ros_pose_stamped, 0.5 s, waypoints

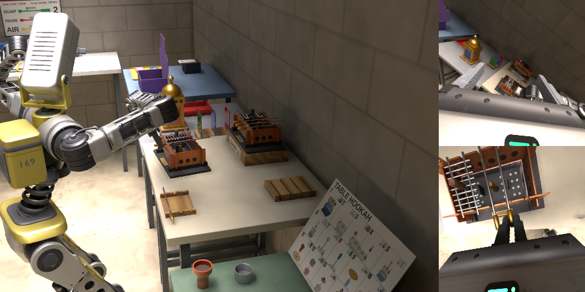R 459 54 949, 37 -9 -92, -26 -97 0, 10. L 253 277 1300, 97 -5 -23, 2 -96 29, 110. Base. Camera -352 -1465 1705, 54 74 -41, 81 -59 -1
right_pose: {position: {x: 0.4593, y: 0.0539, z: 0.9491}, orientation: {x: 0.973, y: -0.128, z: 0.193, w: 0.023}}
right_gripper: {position: 0.0105}
left_pose: {position: {x: 0.2528, y: 0.2770, z: 1.2999}, orientation: {x: 0.779, y: 0.100, z: 0.610, w: 0.107}}
left_gripper: {position: 0.1100}
base: {forward: 0.0000, left: 0.0000, turn_left: 0.000}

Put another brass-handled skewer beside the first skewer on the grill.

right_pose: {position: {x: 0.4597, y: 0.0524, z: 0.9429}, orientation: {x: 0.971, y: -0.132, z: 0.197, w: 0.026}}
right_gripper: {position: 0.0005}
